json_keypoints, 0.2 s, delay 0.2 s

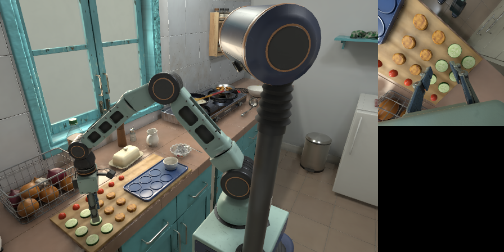R 491 239 64, 0 -1 -100, -80 60 0, 55. Base. Camera -209 618 750, 52 -74 -42, -82 -58 0
{"arm": {"points": [490.8, 240.0, 184.3, 521.1, 216.9, 64.4, 460.6, 261.8, 64.2]}, "base": [0.0, 0.0, 0.000]}

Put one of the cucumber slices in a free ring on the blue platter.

{"arm": {"points": [491.8, 243.8, 168.6, 519.8, 218.2, 48.7, 463.6, 268.4, 48.5]}, "base": [0.0, -0.1, 0.000]}
